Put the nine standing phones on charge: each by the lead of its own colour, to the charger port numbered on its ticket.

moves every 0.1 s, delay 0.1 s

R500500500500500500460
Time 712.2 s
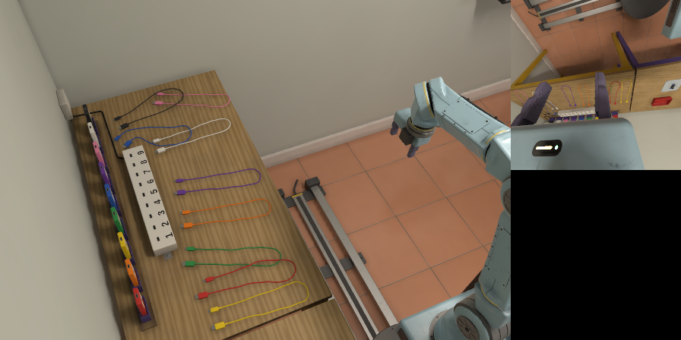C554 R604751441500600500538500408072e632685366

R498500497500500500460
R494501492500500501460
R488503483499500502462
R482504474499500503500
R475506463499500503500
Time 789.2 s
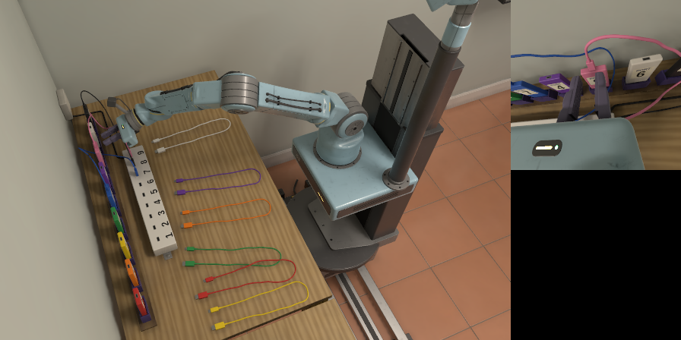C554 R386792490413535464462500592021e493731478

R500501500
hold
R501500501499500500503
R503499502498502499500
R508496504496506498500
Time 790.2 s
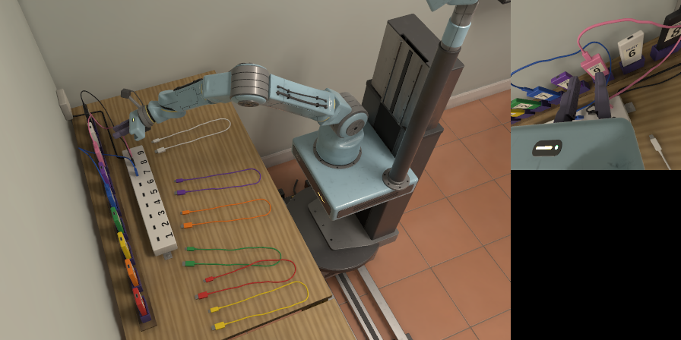C554 R396788495409535479486524596024e501721477

R525495511468527491500
R522497509466528492500
R520498508465528492500
R518500506464527493500
R515501505464528494500
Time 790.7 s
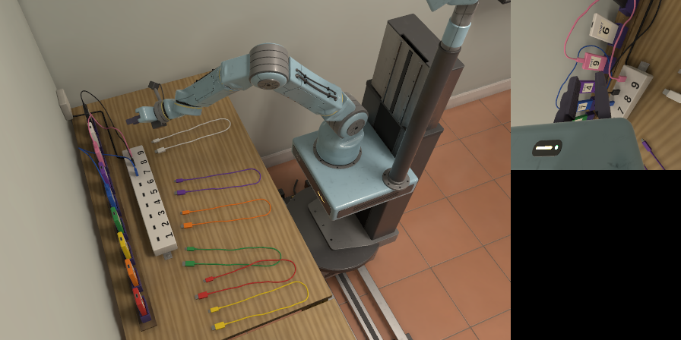C554 R409786500410545502537572558024e513708480

R513502504463529494500
R512503502463529495500
R511505503465529495500
R510508501465529494500
R511511501464529493500
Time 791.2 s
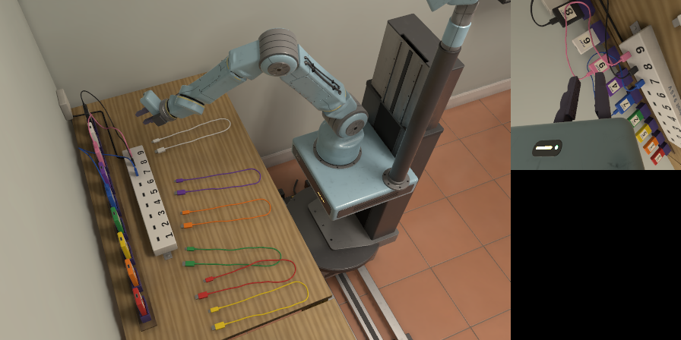C554 R416787503420559513555580474024e518703486

R511515501466528492500
R512521501467526489500
R513527500469522486500
R513535501474516483500
R512541499479509480500
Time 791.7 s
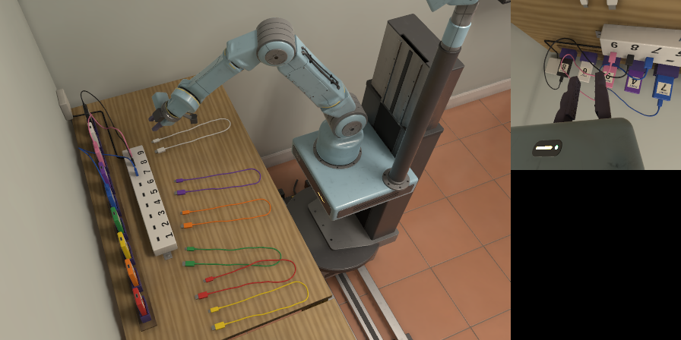C554 R423797503439579505534531411024e515702496

R510539499487501481500e476518519
R508533500493495485500e479518510
R506523500497494490500e485514506
R503514501500496494500e491509503
R502506500501498497500e496504501
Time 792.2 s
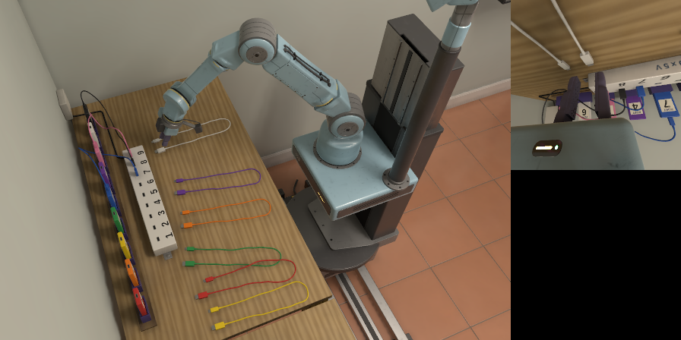C554 R428816503466593487535500406024e504711506

R500502500500499499500e498501500
hold
hold
hold
hold
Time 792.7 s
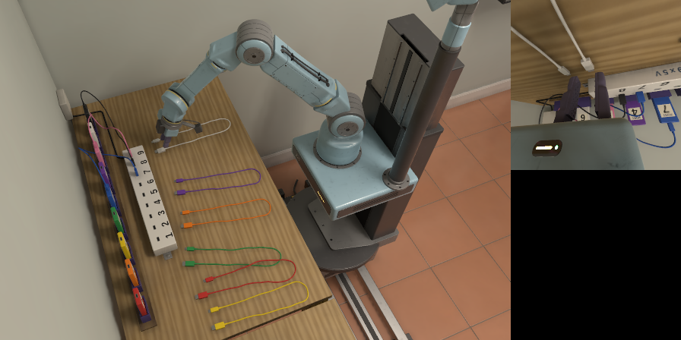C554 R428818503468594487537499407024e503712506

R499503500500499500500
R498507500500498500500
R495512500500498500500
R494515500500497500500
R494515500
R495512500501499501500
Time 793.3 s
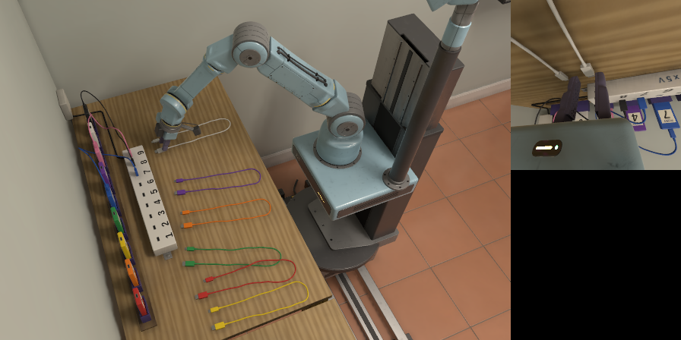C554 R427822503469594486540499408024e499715507

R497509499
R498506499500499500476
R499502501
R499500502
R499500501
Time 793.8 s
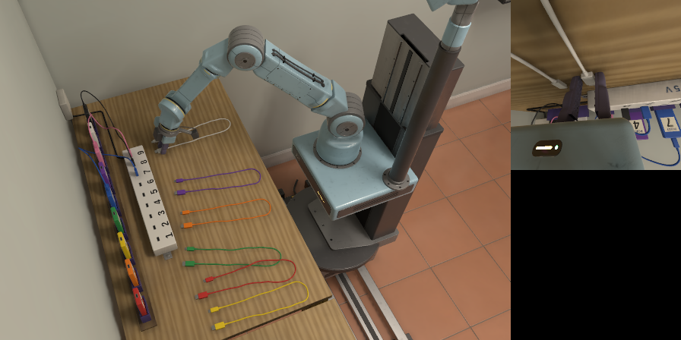C554 R425826503469594486542500409016e497718508

hold
hold
hold
hold
R500494500
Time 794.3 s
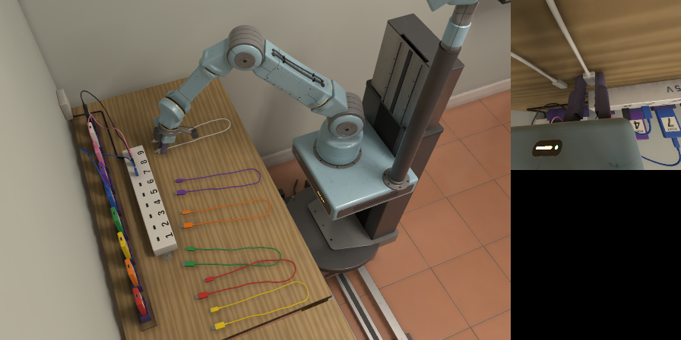C554 R425827503469594486542500409015e497719508

R500486500500499501500
R500475499502497503500
R500465497504493506500
R498458494509486511500
R496460492514480515500
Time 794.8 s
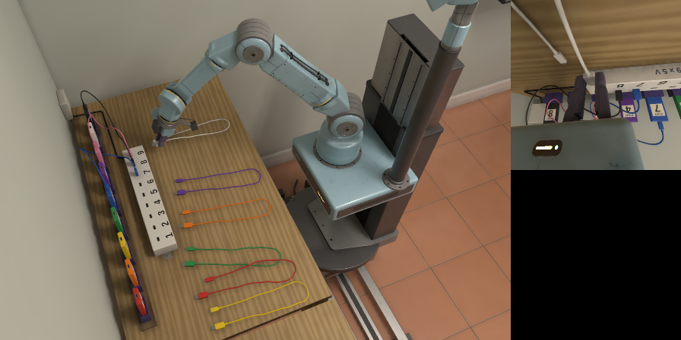C554 R425814502463592487549508413015e502712507

R497469487518473517500
R499478485521468518500
R499485484523466517500
R500490483524466516500
R501493481526466516500
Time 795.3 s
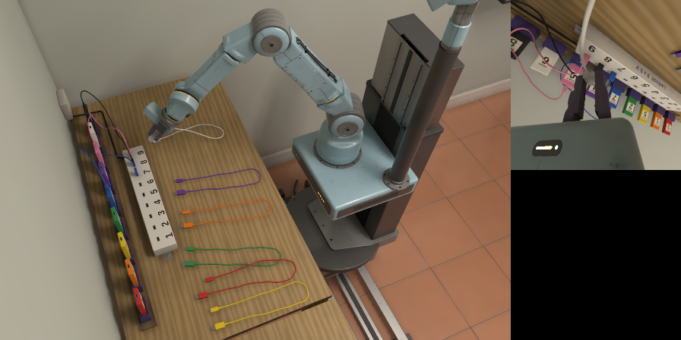C554 R423800495441580492576553463015e513703505

R502495481527467515500
R502497481527468515500
R502498482527469516500
R502499482529469516500e502503476
R501499481530470517500e501505474
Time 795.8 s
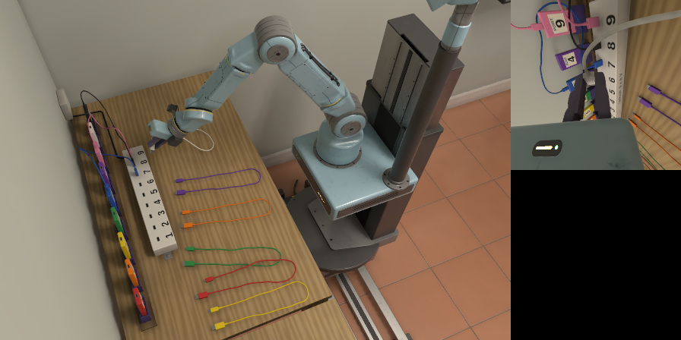C554 R424797484425565487555572542015e516702496

R501500481530473517500e500507470
R500501480532473518500e498509468
R497502480532474519500e496513468
R494505480531476519500
R488510480529477518500
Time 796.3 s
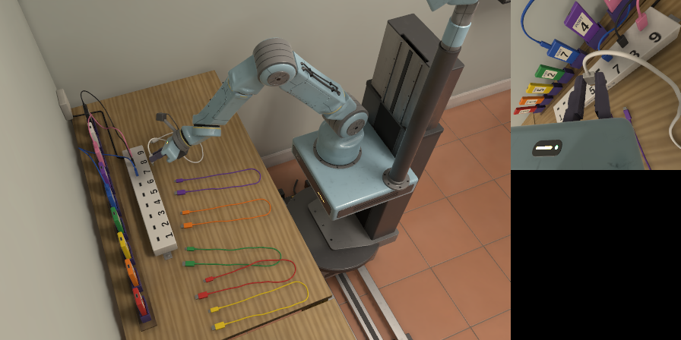C554 R424798474414547478497538593015e515706480

R481514482524479516500
R478519485516484512500
R479521488510489508500
R485517494505494504500
R492512497
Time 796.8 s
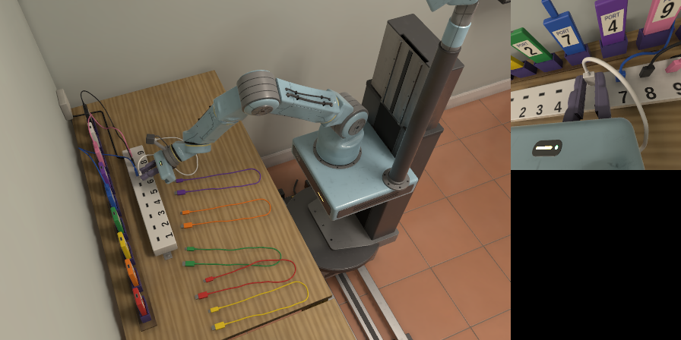C554 R414807465413536465463500593015e505721468

R498507499
R499502499500500500500
R500500500
hold
hold
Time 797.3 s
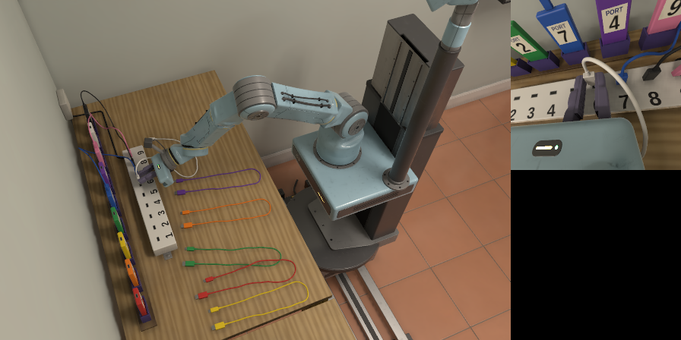C554 R413809465413536465462500593015e503725467

R500502501
R500504501
R500505500
R500505500
R500504500
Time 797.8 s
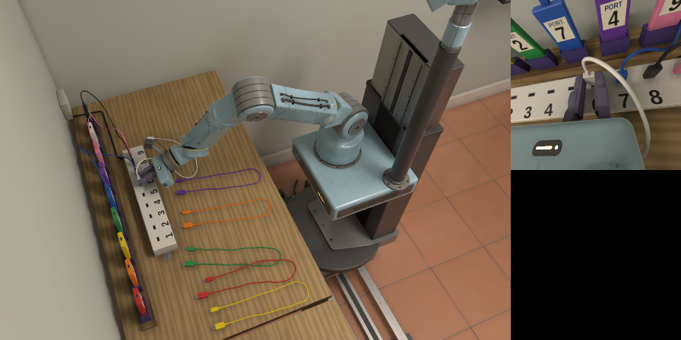C554 R413811465413536465462500593015e502726467

R500504500
R500506500
R501508500
R501510500
R501512500
